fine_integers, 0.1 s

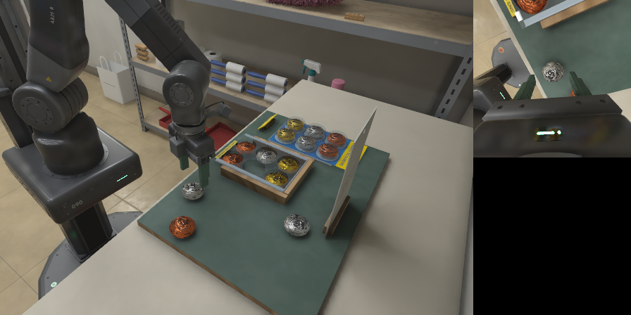R 384 136 83, 0 0 -100, 99 -14 0, 69. Base. Camera 798 -210 573, -49 60 -64, 76 65 3
38414,13635,8303,-23730,-20544,10,6908,0,0,0

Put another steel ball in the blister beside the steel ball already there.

38394,12832,7060,-23765,-20587,51,6908,12,16,0
